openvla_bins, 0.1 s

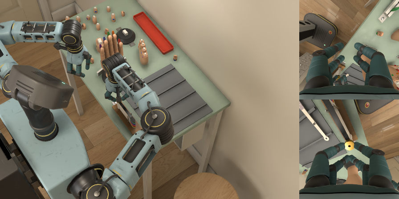R -122 -19 1622, -1 46 89, -99 12 -7, 16, tips 18 -15 130, 19 17 130, -19 5 130, -19 -4 130. L -272 -119 1643, 1 53 85, 35 -80 49, 23, tips 19 20 131, 19 -20 131, -19 -20 131, -19 19 131. Base. Camera 2227, -1 -53 -85

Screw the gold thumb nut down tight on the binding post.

129 128 128 128 138 144 2 128 128 128 128 128 128 128 128 128 128 128 128 128 128 128 128 128 128 53 128 128 128 128 128 128 128 128 128 128 128 128 128 128 128
